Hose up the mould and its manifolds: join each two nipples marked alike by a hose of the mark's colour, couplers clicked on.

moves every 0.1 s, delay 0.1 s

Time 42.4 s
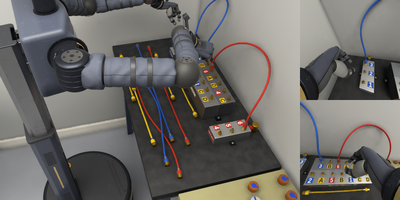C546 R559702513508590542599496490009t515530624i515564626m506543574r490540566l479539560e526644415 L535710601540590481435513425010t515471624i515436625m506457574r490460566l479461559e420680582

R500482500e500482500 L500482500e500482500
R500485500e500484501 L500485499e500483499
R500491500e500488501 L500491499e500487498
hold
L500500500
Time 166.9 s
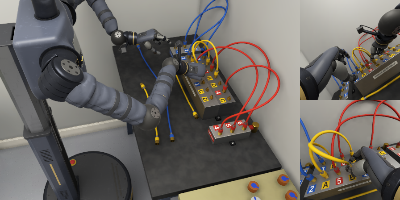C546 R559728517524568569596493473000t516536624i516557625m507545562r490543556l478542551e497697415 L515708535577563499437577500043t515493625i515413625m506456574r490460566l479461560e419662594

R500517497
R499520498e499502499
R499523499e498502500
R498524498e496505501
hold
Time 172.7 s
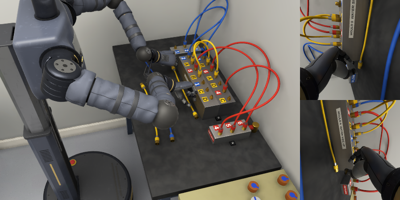C546 R547742476555575464566487574014t515527624i515567625m507544574r490540566l479539560e510676400 L527746550520571568402509519013t515473624i515433625m506456574r490460566l479461560e455669577

R504519499493497498500 L503508501
R503510500497498499500 L502505500
L501501500501500500500
L500499500
R500500500500500500500 L500499500500500500500
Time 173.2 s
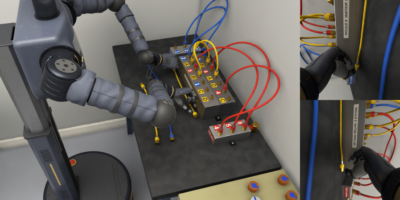C546 R548750475560569460561493579014t515527624i515567625m507544574r490540566l479539560e509680404 L528750551518569570402507519013t515473624i515433625m506456574r490460566l479461560e456671575

R500500500
R500500501500501500500 L500500500500501500500
R501502502500506500500 L501503502500506500500
R501505504500511500500 L502506503500511500500
R501506505500514500500e495509523 L502507505500513500500e493494508
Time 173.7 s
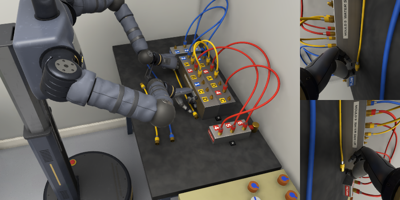C546 R549751475557569456566493575014t515527624i515567625m507544574r490540566l479539560e509681405 L529751551522569569403507525013t515473624i515433625m506456574r490460566l479461560e456670576

R501507505500513500500e494508523 L502507504499513500500
R501510503500508500500 L502510503499508500500
R501513501 L501513501500503500500
R501511499 L500512499
R499508499 L500508498
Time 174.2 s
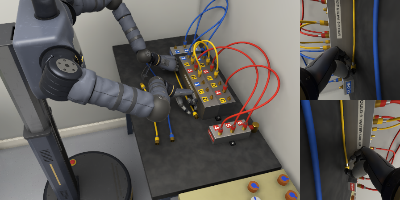C546 R549757477550569448577493564014t515527624i515567625m507544574r490540566l479539560e505685415 L530757552532570564408507539013t515473624i515433625m506456574r490460566l479461560e453670578

R494504498 L495504498
R489501498 L489501498
R488500497 L488500498
R490499497t500502500i500497500 L491499498500499500500t500498500i500503500
R496495495500503500500t500506499i500496499l500500499 L496495498500496501500t501497500r500500499l500500499
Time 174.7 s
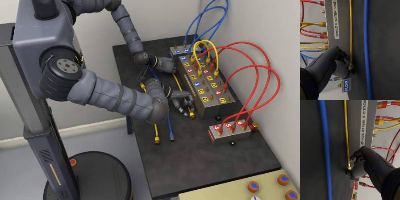C546 R545758476550569448577493564014t515527624i515567625m507544574r490540566l479539560e504687414 L526758551532570564408507539013t515473624i515433625m506456574r490460566l479461560e452672578

R502489492500506501500t501511498i501491498m500500498r500500498l500501498 L501490499499492501500t501492498i501508498m500500497r500500497l500500498
R507486484501508502500t500499500i500501500m499500501r500500501l500501500e507491491 L503488499499488501500t501487496i502513496l501500497e510496495
R509485476501510502500t500502500i500498500m499500500r500500501 L503488499499485502500t500499500i500501500m500500501r500500501l501500500
R509486471501511502500t499495501i499503501m500500501l500500501 L502490498499483502500t500499500i500501500m500500501r499500500l500499500
R509488469501512503500 L502492498499482502500t499508503i498492503m500500502r500500502l500500502
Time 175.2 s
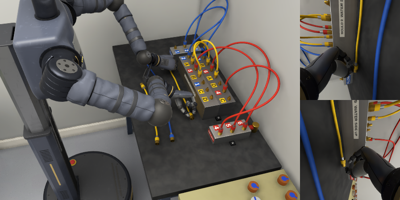C546 R547752467540571442585494552006t515532624i516562625m506544574r490540566l478540559e507684409 L526753551517571568402505519000t516464622i516442624m506457573r490460565l479461558e455671577

R509490468501512503500 L502494498498482503500
R510492469500512503500t500499500e503493483 L502495498498482503500
R509494473500512502500e502493487 L502497499499483502500i500499500
R507496477501510502500e501496490 L502498500499484501500
R505498483501508502500 L501499500499487501500
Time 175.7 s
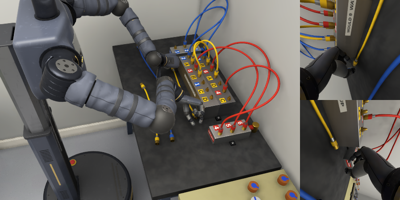C546 R551747450523574436595498532009t515530624i515564625m507544574r490540566l478539559e508681399 L526750550491574567401501485009t515471625i515436626m507456574r490460566l479461560e461674570

R504499489500506501500 L501499500500492501500
L500500500500496501500
L500500500
R500499500
hold
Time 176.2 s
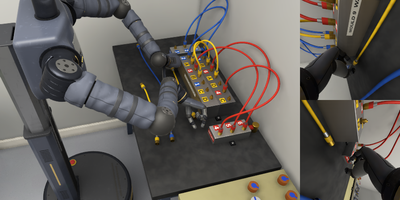C546 R552747446517574435597500525009t515530624i515564625m507544574r490540566l478539559e508681397 L526750550482574565403499474009t515471625i515436625m507456574r490460566l479461560e464675566

L500500500500500499500
L503502500501501497500
L505505501502503494500
L506509501503503493500
L505513501503503493500e502506494
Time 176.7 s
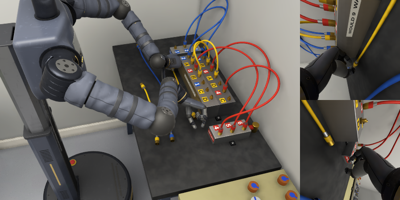C546 R552747446517574435597499525009t515530624i515564625m507544574r490540566l478539559e508681396 L528752550489574567403506477009t515471625i515436625m507456574r490460566l479461560e463676566

L503514500
L501513500500501498500
L501509500500500499500
L501505501
Li500499500
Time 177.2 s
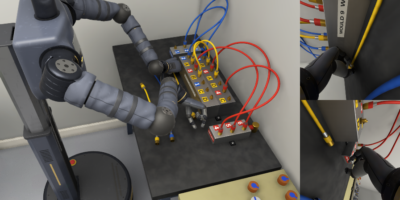C546 R552747446518574435597499525009t515530624i515564625m507544574r490540566l478539559e508681396 L529758551494573569403512479009t514471625i515437625m507457574r490460566l479461560e464680563

hold
Lt501494500i500504500
hold
Lt501493500i500505500
Lt501494500i500505500
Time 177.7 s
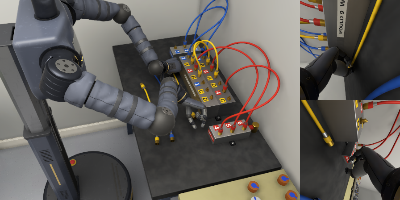C546 R552747446518574435597499525009t515530624i515564625m507544574r490540566l478539559e508681397 L529758551494573568403512479003t514466625i516440626m507457574r490460566l479461560e464680563

L500500500t501494500
Lt502495498i501504498
Lt502492497i502508497m500500498r500500498l500499498
Lt502488495i502512495m500500497r500500497l501500497
Lt501492497i501508497m500500497r500500497l501500497
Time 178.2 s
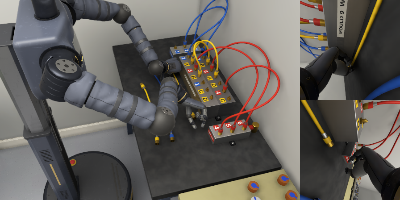C546 R552747446517574435597499525009t515530624i515564625m507544574r490540566l478539559e508681396 L529758551494573568403512479000t514464625i516442625m507457573r490460565l479461559e464680563

Lt501494498i500505498m500500497r500500497l501500497
Li501505499m500500497r500500497
Lm500500497
Lr500499498l500499499
hold
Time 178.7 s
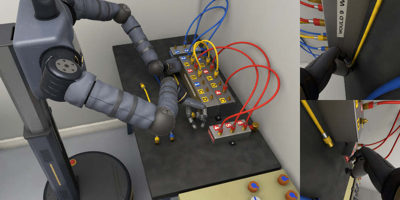C546 R552747446517574435597499525009t515530624i515564625m507544574r490540566l478539559e508681396 L529758551494573568403512479000t514464624i516442626m507456568r490460561l479461555e464680563

hold
R499500503 L499498500496500500500
R499500506 L497495500492501500500
R498501510 L496492501489501500500
R497501514500500499500 L496491500486501500500
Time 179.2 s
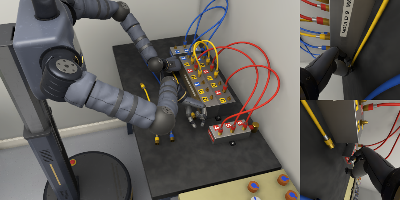C546 R552747448517574435597499525009t515530624i515564625m507544574r490540566l478539559e508681398 L529757550495578562403510479000t514464624i516442626m507456568r490459560l479460554e462678566

R496501518 L496490500483500500500
R496501521501499498500 L496490499482500500500
R495502527501499497500 L497490499482501500500e483487520
R494503531501499496500 L497490499483501499500e484487518
R493504534501498495500 L498491499484501499500i501506498
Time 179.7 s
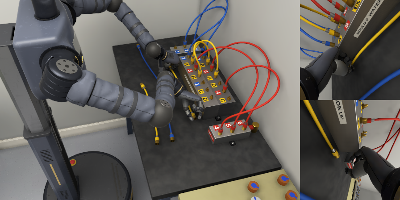C546 R550748460521574436596496526009t515530624i515564625m507544574r490540566l478539559e507684407 L527752549496594534402504478000t514464624i516442626m507456568r490459560l479460554e453672577

R493504534501498495500e493504532 L499493498485501500500
R495503529501499496500e494502528 L500495498489501500500
R497502521501499496500e494502521 L500496499493500500500
R498501511 L500498499496500500500
R499500503
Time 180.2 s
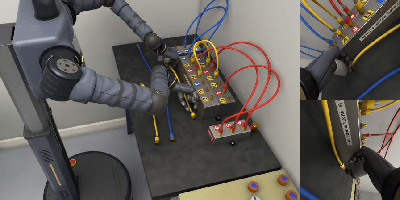C546 R547750476528573438595487528009t515530624i515564625m507544574r490540566l478539559e503686423 L526749548497599514402500479000t514464624i516442626m507456568r490459560l479460554e447669583

hold
hold
R501510499499501500500
R502519499499503500500
R501519500
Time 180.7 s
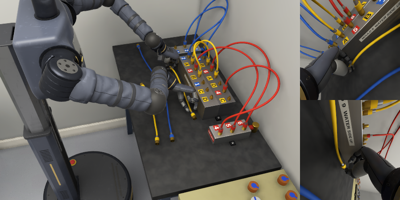C546 R547753475527573437595488527009t515530624i515564625m507544574r490540566l478539559e502687424 L526749547497599513402500479000t514464624i516442626m507456568r490459560l479460554e446668583

R500514499
R499509499
R500504499
hold
hold
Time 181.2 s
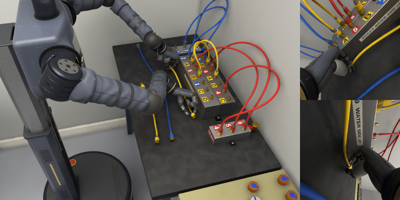C546 R547758475527573437596487526009t514530624i515564625m507544574r490540566l478539559e499690427 L526749547497599513402500479000t514464624i516442626m507456568r490459560l479460554e446668583

Rt501503500i500497500
Rt501504500i500496500
Ri501496500
Rt502504500i501495500
Rt502504500
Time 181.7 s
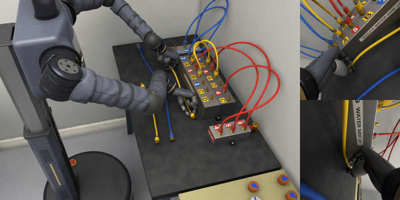C546 R547758475527573437596488526004t513533624i516560625m507544574r490540566l478539559e499690427 L526749547497599513402500479000t514464624i516442626m507456568r490459560l479460554e446668583

Ri500495500
Rt502501500i500499500
Rt502505499i501495498m500500499r500500499l501500499
Rt502509497i501491496m500500497r500500497l501500497
Rt503511496i502489496
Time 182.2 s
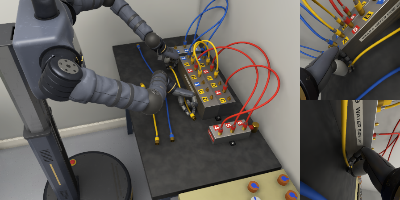C546 R547758475527573437596488526001t514534624i516557625m507544573r490540566l479539559e499690427 L526749547497599513402500479000t514464624i516442626m507456568r490459560l479460554e446668583

Rt502510497i501491497m500500497r500500497l501500497
Rt502506499i501494499m500500497r500500497
Rt502505499i501496499m500500497l500500498
Rm500500497r500501497
Ri501495498l500501499
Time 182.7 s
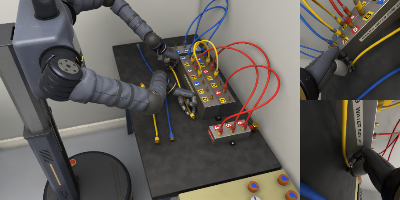C546 R548758475527573437596487526001t514534624i516557626m507544568r490540561l479540555e499690427 L526749547497599513402500479000t514464624i516442626m507456568r490459560l479460554e446668583

R500499500t502506499l500501499 L500498499
R499489502503500500500 L500494498498498499500
R497477503507500501500r500501500 L500488497496495497500
R493466501511501501500e515487476 L500478493494492495500
R490461498515501501500e516485469 L501468487493490494500
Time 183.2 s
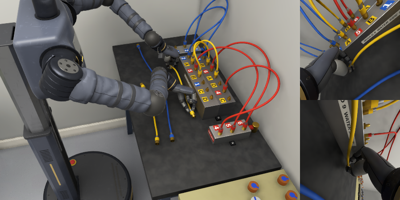C546 R547752476526577442596487525001t514535625i517557625m507544567r490541559l478541554e501688424 L527746546499600509403502474000t514464624i516442626m507456568r490459560l479460554e445668584

R489460494517501501500t501507498i500493498 L503462483491489494500
R489463491518501501500t501508498i501492498m500500499r500500499l500500499 L504459481490489494500
R491466490518501500500t501509497i501491497m500500498r499501498 L505459480491489494500e505492500
R492469489518500501500t502511497i502489497m500500497l500501498 L506459478491488494500e510492497
R495472488518500502500t502512496i502488496r500501498 L508459475491487494500e515494493
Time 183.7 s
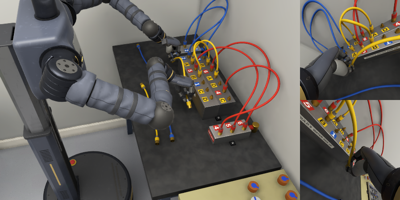C546 R541732473524593471596480518001t514535625i516557625m507544566r490542558l478541553e508683404 L529724536512599493412507453000t514464624i516442626m507456568r490459560l479460554e445664585

R500474488518501502500t502513496m500501498 L510459472492486495500e522495488
R506477489518501503500i502488496 L514462469493485495500e530497481
R512479490517501504500r500500499l500500499 L517466467493484496500e535498474
R518481491516501505500 L519471467495483496500e538498468
R522484492516501505500 L521476468496483496500e538498463
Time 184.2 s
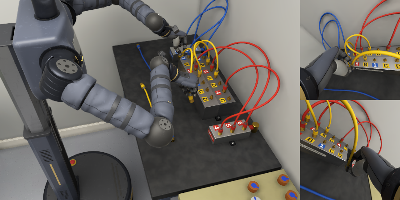C546 R543719469518598503598481510001t515534625i517556626m507545563r490543556l478542551e506679385 L537703519525596484430506429000t514464624i516442626m507456568r490459560l479460554e459662577

R525487492516501505500 L523482469496483495500e534500462
R527489493515501506500 L524488472496483494500e530501461
R525491494515500506500 L523496477496484493500
R522491495517500505500 L522502483495485491500
R518492495517501504500 L521509489495486489500
